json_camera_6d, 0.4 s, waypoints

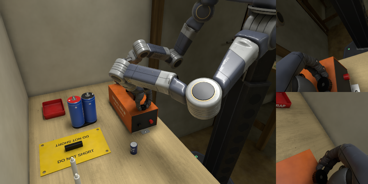R -93 -53 1034, -2 86 52, -84 -30 46, 23, tips 15 27 124, 24 65 125, 5 65 124, -10 41 64, -21 39 58. L 22 66 840, -2 85 52, -68 36 -63, 22, tips 15 -28 124, 25 -65 125, 7 -66 125, -10 -40 64, -21 -39 57. Base. Camera 611, 3 -86 -51
{"right": {"position": [-0.093, -0.053, 1.034], "rotation": [-0.547, 0.422, -0.723, -0.837, -0.301, 0.457], "gripper": 0.023, "thumb": [0.015, 0.027, 0.124], "index": [0.024, 0.065, 0.125], "middle": [0.005, 0.065, 0.124], "ring": [-0.010, 0.041, 0.064], "little": [-0.021, 0.039, 0.058]}, "left": {"position": [0.022, 0.066, 0.840], "rotation": [0.729, 0.369, -0.576, -0.684, 0.365, -0.632], "gripper": 0.022, "thumb": [0.015, -0.028, 0.124], "index": [0.025, -0.065, 0.125], "middle": [0.007, -0.066, 0.125], "ring": [-0.010, -0.040, 0.064], "little": [-0.021, -0.039, 0.057]}, "base": [0.000, 0.000, 0.000]}

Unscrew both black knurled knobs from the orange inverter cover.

{"right": {"position": [-0.093, -0.054, 1.034], "rotation": [-0.126, 0.505, -0.854, -0.992, -0.083, 0.097], "gripper": 0.006, "thumb": [0.021, 0.073, 0.099], "index": [0.020, 0.041, 0.115], "middle": [0.005, 0.042, 0.113], "ring": [-0.010, 0.041, 0.060], "little": [-0.021, 0.039, 0.054]}, "left": {"position": [0.023, 0.066, 0.840], "rotation": [0.952, 0.176, -0.249, -0.304, 0.481, -0.823], "gripper": 0.007, "thumb": [0.019, -0.064, 0.108], "index": [0.021, -0.046, 0.118], "middle": [0.005, -0.048, 0.117], "ring": [-0.010, -0.040, 0.060], "little": [-0.021, -0.039, 0.054]}, "base": [0.000, 0.000, 0.000]}
